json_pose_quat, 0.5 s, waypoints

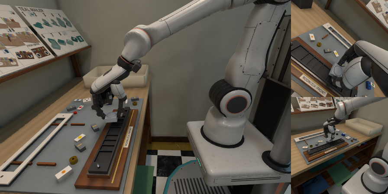R 516 12 111, 0 -1 -100, 100 3 -1, 23, tips 21 36 176, 22 95 178, 9 64 89, -14 61 80, -31 59 72. Base. Camera 371 519 429, 1 -90 -45, -100 2 -6
{"arm": {"position": [0.516, 0.012, 0.111], "rotation": [0.000, 0.695, 0.719, -0.004], "gripper": 0.023, "thumb": [0.021, 0.036, 0.176], "index": [0.022, 0.095, 0.178], "middle": [0.009, 0.064, 0.089], "ring": [-0.014, 0.061, 0.080], "little": [-0.031, 0.059, 0.072]}, "base": [0.000, 0.000, 0.000]}

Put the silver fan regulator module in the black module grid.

{"arm": {"position": [0.504, 0.043, 0.089], "rotation": [0.000, 0.742, 0.671, -0.003], "gripper": 0.007, "thumb": [0.023, 0.054, 0.172], "index": [0.024, 0.079, 0.174], "ring": [-0.015, 0.061, 0.079]}, "base": [0.000, -0.001, 0.000]}
